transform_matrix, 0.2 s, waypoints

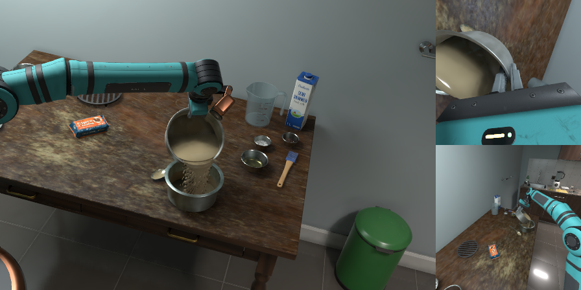R 861 -78 249, 14 46 -88, 27 83 48, 10. Camera 140 -1178 1172, 48 62 -62, 84 -52 13
matrix: -0.952 0.274 0.137 0.861 0.306 0.832 0.462 -0.078 0.012 0.482 -0.876 0.249; gripper: 0.010

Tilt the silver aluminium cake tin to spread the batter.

matrix: -0.952 0.270 0.143 0.860 0.305 0.824 0.477 -0.082 0.011 0.498 -0.867 0.253; gripper: 0.000
